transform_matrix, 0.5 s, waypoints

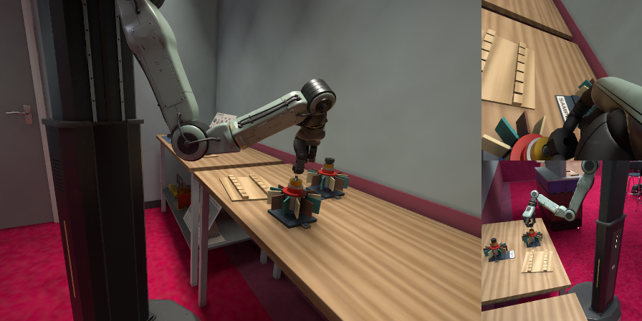R 460 290 167, 0 0 -100, -25 97 0, 20, tips 22 29 128, 23 83 131, 8 53 76, -13 51 68. Base. Camera 624 -440 372, -45 86 -24, 88 47 6
matrix: -0.969 -0.247 0.005 0.460 -0.247 0.969 0.002 0.290 -0.005 0.001 -1.000 0.167; gripper: 0.020; thumb: 0.022 0.029 0.128; index: 0.023 0.083 0.131; middle: 0.008 0.053 0.076; ring: -0.013 0.051 0.068
base: 0.000 0.000 0.000

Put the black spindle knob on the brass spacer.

matrix: -0.966 -0.258 -0.004 0.457 -0.258 0.966 0.014 0.294 0.000 0.015 -1.000 0.165; gripper: 0.004; thumb: 0.022 0.035 0.126; index: 0.024 0.075 0.128
